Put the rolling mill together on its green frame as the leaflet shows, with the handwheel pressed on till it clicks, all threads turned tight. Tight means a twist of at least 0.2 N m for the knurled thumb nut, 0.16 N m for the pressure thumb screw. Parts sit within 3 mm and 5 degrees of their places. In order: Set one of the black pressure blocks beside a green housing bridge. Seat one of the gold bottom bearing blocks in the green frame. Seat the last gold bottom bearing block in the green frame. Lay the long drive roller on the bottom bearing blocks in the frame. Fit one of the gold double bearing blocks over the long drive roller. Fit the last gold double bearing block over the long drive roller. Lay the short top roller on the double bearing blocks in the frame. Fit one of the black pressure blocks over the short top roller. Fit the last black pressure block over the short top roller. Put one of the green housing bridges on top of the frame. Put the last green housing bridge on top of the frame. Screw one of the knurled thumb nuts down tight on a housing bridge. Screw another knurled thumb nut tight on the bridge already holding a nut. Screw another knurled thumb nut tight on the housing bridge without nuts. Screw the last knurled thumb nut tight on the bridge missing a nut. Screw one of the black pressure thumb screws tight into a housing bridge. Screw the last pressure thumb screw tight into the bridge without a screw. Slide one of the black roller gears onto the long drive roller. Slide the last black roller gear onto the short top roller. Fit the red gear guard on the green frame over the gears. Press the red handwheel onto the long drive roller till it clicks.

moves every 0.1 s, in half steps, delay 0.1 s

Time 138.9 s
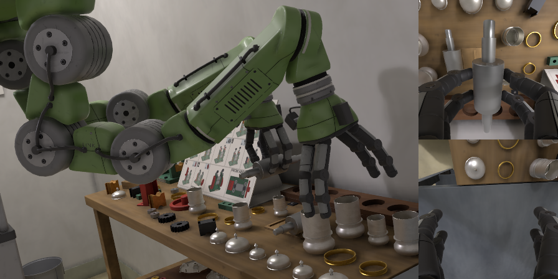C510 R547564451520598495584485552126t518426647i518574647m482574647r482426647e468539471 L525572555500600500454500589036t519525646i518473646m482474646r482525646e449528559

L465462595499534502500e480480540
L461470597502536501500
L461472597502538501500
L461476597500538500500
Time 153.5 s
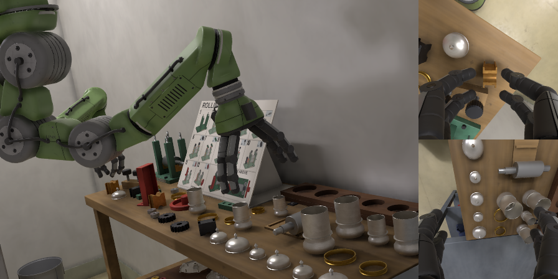C510 R516564503520598495584485552126t518426647i518574647m482574647r482426647e437538523 L399592705499600500414500550035t519526647i518474646m482474646r482526646e370539635

L498536503
L497528501
L498520499t500496500i500502500m500502500r500498500
L498510499t500494500i500505500m500505500r500495500
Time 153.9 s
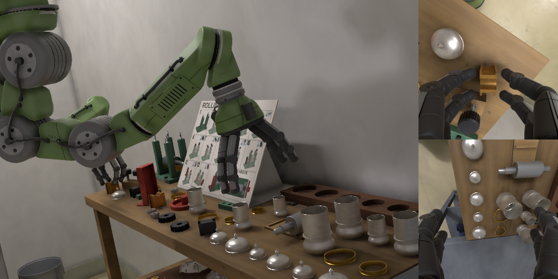C510 R516564504520598495584485552126t518426647i518574647m482574647r482426647e437538523 L398599706499600500413500550035t519526647i518474646m482474646r482526646e370542635

L498504499t500494500
L498500499t500494500i500505500m500505500r500495500
Lt500494500i500505500m500505500r500495500
Lt500500499i500505500m500505500r500495500
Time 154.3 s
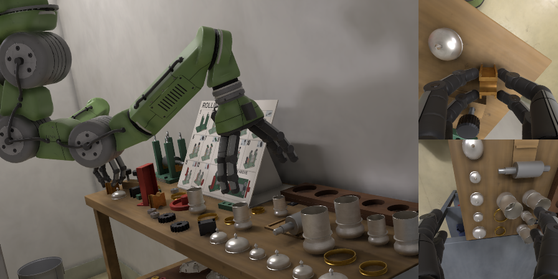C510 R516564504520598495584485552126t518426647i518574647m482574647r482426647e437538523 L398600706499600500413500550023t519519647i518479647m482479646r482520647e370543635

Li500500499m500501500r500499500
Lt500484493i500520492m500518492r500481492
Lt500470486i500536480m500535480r500464480
Lt500463478i500547468m500546468r500453467
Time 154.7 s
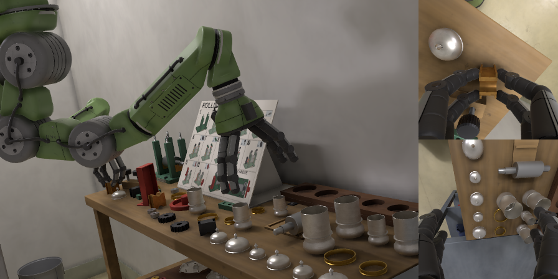C510 R516564504520598495584485552126t518426647i518574647m482574647r482426647e437538523 L398600706499600500413500550020t519517646i518481646m482482646r482518646e370543635

Lt500465479r500454469
L498496499i500547468r500455469
L498494499r500456470
Re500498500 L498486499e501510503
